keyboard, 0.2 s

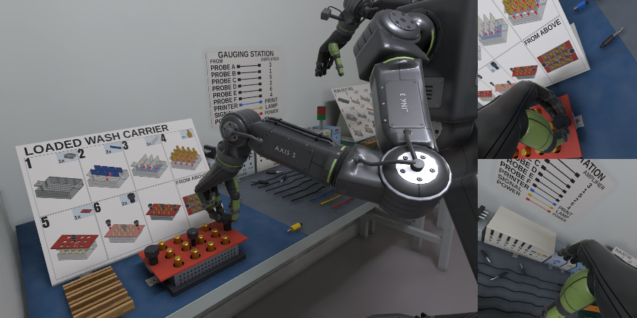R 307 31 1071, 0 100 0, -39 0 92, 96, tips 15 -12 123, 21 106 124, 4 106 125, -13 107 122, -28 104 102. L -48 318 619, 14 98 -11, 79 -18 -58, 21, tips 16 -28 124, 24 -64 125, 6 -64 125, -9 -40 59, -21 -40 54. Base. Camera 394, -2 29 96, 100 6 0

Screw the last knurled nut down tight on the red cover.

L> d1 r1 e23 x15 middle 0 1 -1 ring 0 -1 -1 little 0 -1 -1
